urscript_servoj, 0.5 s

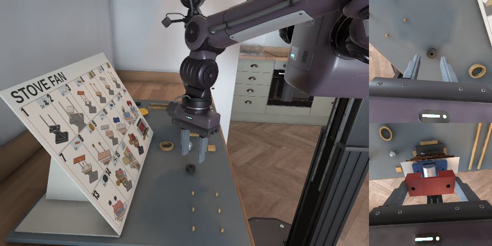R joints 132 5 -118 86 -72 50 -13, 464 -1 236, -13 0 -99, -1 -100 0, 91. L joints 117 50 -129 106 -69 11 13, 471 270 67, 0 0 -100, 77 -64 0, 40. Torso joints 776. Base. Camera 499 789 381, -1 -91 -40, -100 -2 5
servoj([2.2986, 0.0912, -2.0625, 1.5045, -1.2549, 0.8687, -0.2207]) # right
rq_move(43) # right
servoj([2.0408, 0.8705, -2.2439, 1.8449, -1.1971, 0.1985, 0.2237]) # left
rq_move(161) # left
set_torso([0.776])
set_base([0.000, 0.000, 0.0000])

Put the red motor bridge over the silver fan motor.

servoj([2.2986, 0.1556, -1.9989, 1.6400, -1.2456, 0.8286, -0.1410]) # right
rq_move(66) # right
servoj([2.0409, 0.8710, -2.2442, 1.8443, -1.1969, 0.1982, 0.2228]) # left
set_base([0.000, 0.000, -0.0001])
